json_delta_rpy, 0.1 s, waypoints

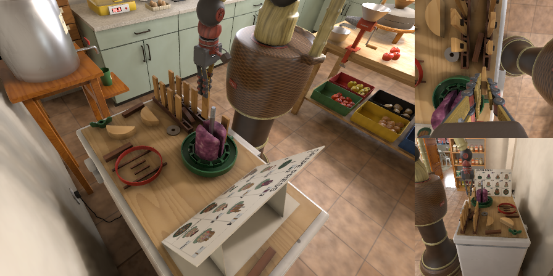R 405 101 192, 0 -1 -100, -94 -34 1, 11. Base. Camera 746 709 674, -35 -58 -73, -88 46 6

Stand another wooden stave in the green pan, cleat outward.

{"arm": {"position": {"x": 11.5, "y": 84.2, "z": 15.4}, "rotation": {"roll": 0.5, "pitch": 0.2, "yaw": 22.4}, "grip": 0.00}, "base": {"forward": 0.6, "left": 0.3, "turn_left": 0.0}}
